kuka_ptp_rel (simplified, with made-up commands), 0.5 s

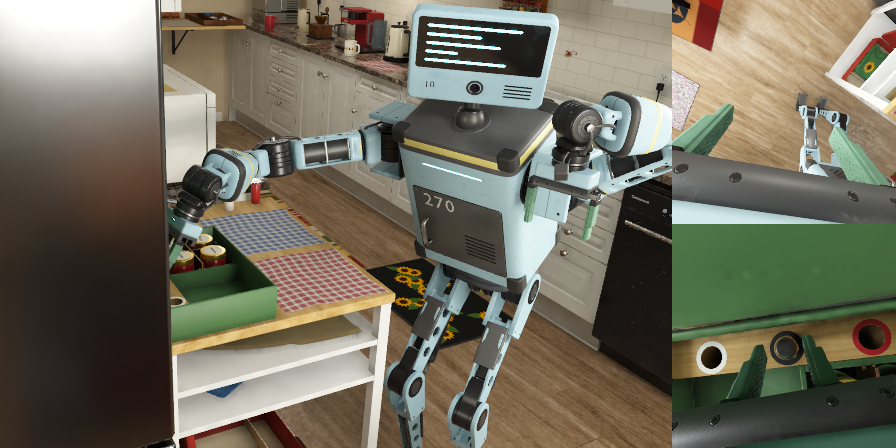R joints 105 38 -74 57 -119 69 -145, 738 -400 97, 49 -13 -86, -26 -97 0, 42. L joints 23 125 26 116 131 -93 36, 351 357 325, 0 0 -100, 0 -100 0, 110. Torso joints 426. Base. Camera 1654 837 848, -72 -57 -39, -64 76 6

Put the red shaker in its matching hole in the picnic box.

R: PTP_REL {A1 1.56, A2 11.23, A3 0.56, A4 20.15, A5 -1.56, A6 10.19, A7 15.16}
